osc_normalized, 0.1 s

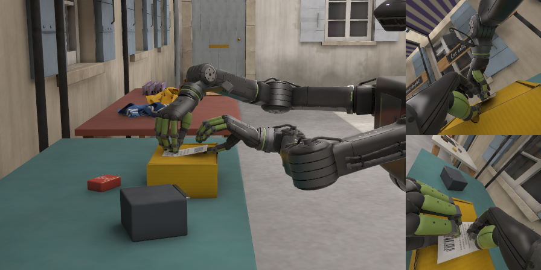R 642 -8 97, 10 14 -98, 56 81 17, 0, tips 15 44 122, 21 51 126, 4 49 125, -12 51 122, -27 53 110. L 568 -7 110, 88 0 -47, -47 -7 -88, 22, tips 15 -26 124, 21 -63 125, 4 -62 125, -12 -62 121, -27 -65 109. Base. Camera 541 1395 390, 2 -98 -18, -100 -2 -1

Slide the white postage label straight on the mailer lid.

[-0.001, 0.000, -0.003, 0.000, 0.000, 0.000, 1.00, 0.005, 0.006, 0.005, 0.000, -0.008, 0.000, 0.000, 0.000, 0.000, 0.000, 0.000, 0.000, 0.000, 0.000, 0.000, 0.000, 0.000, 0.000, 0.000, 0.000, 0.000, 0.58, 0.000, 0.000, 0.000, 0.000, 0.000, 0.000, 0.000, 0.000, 0.000, 0.000, 0.000, 0.000, 0.000, 0.000, 0.000, 0.000, 0.000, 0.000]
